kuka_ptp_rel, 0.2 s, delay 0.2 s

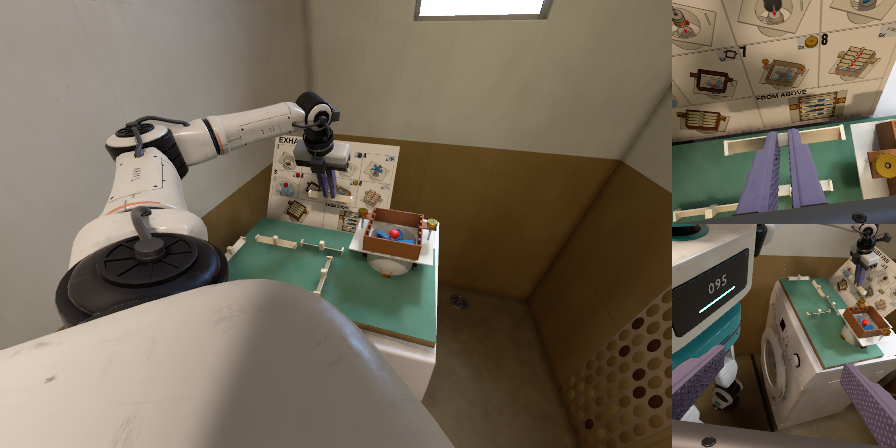R joints 94 54 -52 101 -35 92 -47, 335 -118 442, -26 77 -58, 92 38 8, 128. L joints 77 97 -72 91 -103 78 -139, 396 671 175, 27 27 -92, 72 -69 0, 11. Torso joints 401. Base. Head 63 36. Camera 110 78 537, 37 72 -58, 89 -46 0

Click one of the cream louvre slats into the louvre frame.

L: PTP_REL {A1 0.33, A2 -5.25, A3 1.31, A4 0.12, A5 -2.33, A6 3.08, A7 4.34}
L: GRIP(0.3)
